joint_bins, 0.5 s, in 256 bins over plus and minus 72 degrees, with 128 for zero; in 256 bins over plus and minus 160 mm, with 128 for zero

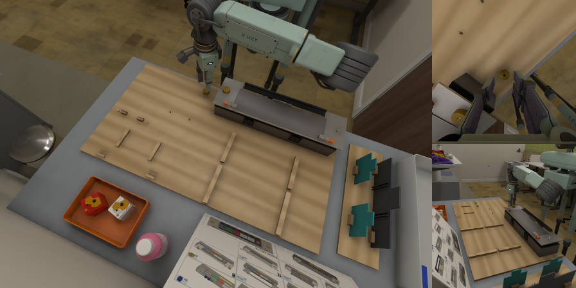R joints -43 111 60 139 54 93 -46, 440 -153 72, 0 0 -100, -83 -56 0, 37. Torso joints 600. Base. Camera 920 -17 624, -42 -7 -90, -24 97 4

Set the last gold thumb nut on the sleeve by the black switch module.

128 127 131 130 131 126 119 79 127 128 128 128
